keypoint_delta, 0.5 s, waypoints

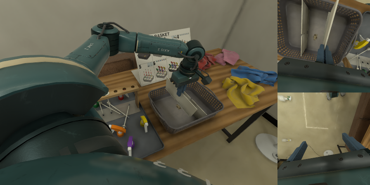R 458 262 -108, 0 100 0, -64 0 77, 110. L 192 430 426, 0 100 0, -92 0 -40, 2. Base. Head 50 45. Camera 1382, 0 71 71, 100 0 0

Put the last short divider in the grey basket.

R500500500 L501566500504500501495500498 B500500500
